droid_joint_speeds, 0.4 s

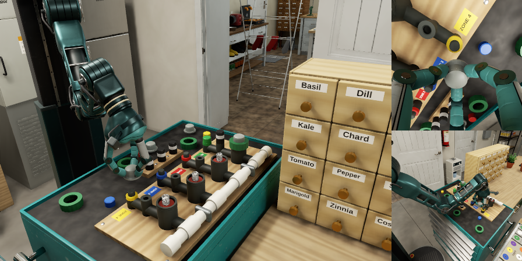R joints 10 35 95 18 -94 159, 584 -56 88, -1 0 -100, -95 -31 1, 27, tips 0 -22 151, 18 10 152, -19 11 152. Torso joints 774. Base. Camera 1226 -330 504, -73 54 -42, 61 79 -4

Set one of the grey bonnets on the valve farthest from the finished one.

[-0.11, 0.71, -1.24, -0.06, 0.53, -0.07, 0.92, 0.000, 0.000, 0.000, 0.000, 0.000, 0.000, 0.000, 0.000, 0.000, 0.000, 0.000, 0.000, 0.000]
